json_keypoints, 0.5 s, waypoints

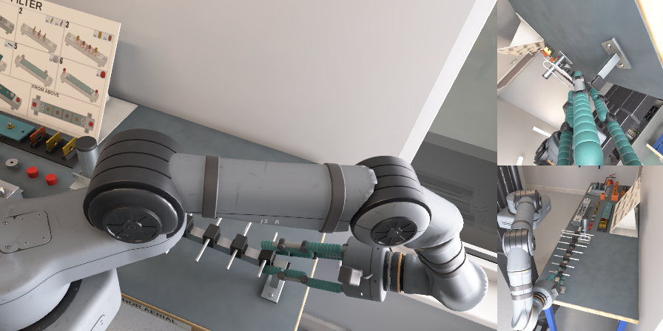R 350 -251 946, -1 93 -37, 1 -37 -93, 37. Base. Camera -101 -303 1586, 70 19 -69, 37 -92 11
{"arm": {"points": [350.8, -362.7, 990.6, 349.2, -240.6, 972.4, 350.1, -262.1, 919.1]}, "base": [0.0, 0.0, 0.000]}

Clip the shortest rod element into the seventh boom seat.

{"arm": {"points": [350.8, -362.8, 978.5, 348.8, -248.4, 940.9, 349.2, -256.2, 922.5]}, "base": [0.0, 0.2, 0.000]}
